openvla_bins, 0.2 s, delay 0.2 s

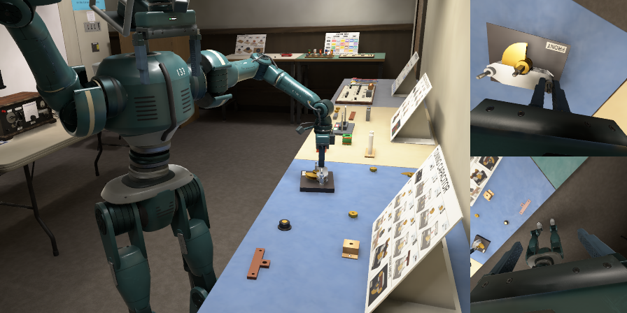R -129 -166 840, 4 94 34, -76 25 -60, 110. L 326 24 1571, 3 94 33, 17 -33 93, 15. Base. Camera 631, -4 -94 -34

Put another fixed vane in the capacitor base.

128 128 128 128 128 128 255 128 127 128 128 128 128 0 128 128 128
